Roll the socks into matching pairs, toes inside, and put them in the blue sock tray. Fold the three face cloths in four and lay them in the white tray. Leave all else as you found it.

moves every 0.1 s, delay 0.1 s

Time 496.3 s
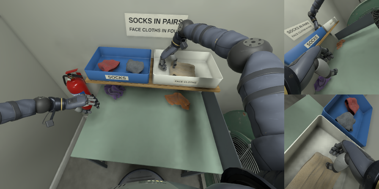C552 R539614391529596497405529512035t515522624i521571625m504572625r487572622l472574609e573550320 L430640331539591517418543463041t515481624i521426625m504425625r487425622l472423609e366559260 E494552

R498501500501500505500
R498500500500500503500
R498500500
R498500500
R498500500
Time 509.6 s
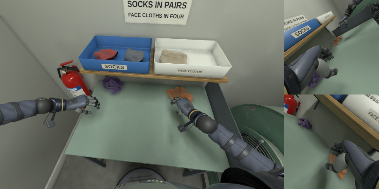C552 R546649339485590541468456584040t515520624i521574625m504574625r487575622l472577609e613610237 L430642332539591517417543463041t515481624i521426625m504425625r487425622l472423609e366560261 E494552

R500520500e500520500 L501520500e500520500
R500519500e501520501 L501519500e500520499
R500516500e502519502 L500516500e499518498
R500510500e503513501 L499509500e499512498
Re501505501
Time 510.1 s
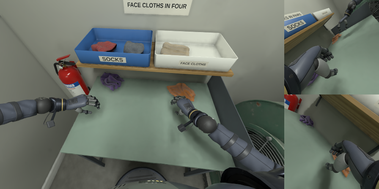C552 R546648339485590541468456584040t515520624i521574625m504574625r487575622l472577609e614610238 L430641331539591517417543463041t515481624i521426625m504425625r487425622l472423609e366559260 E494552

hold
hold
hold
hold
R503502510498500499500
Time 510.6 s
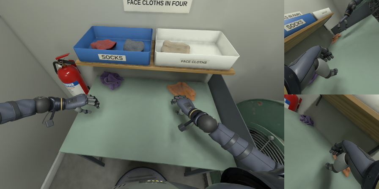C552 R546648340485590541468456584040t515520624i521574625m504574625r487575622l472577609e614609238 L430640332539591517417543463041t515481624i521426625m504425625r487425622l472423609e366559260 E494552

R506504521495501499500
R508506534493502498500
R509508542492502497500
R511509546491502497500
R511509545491502497500
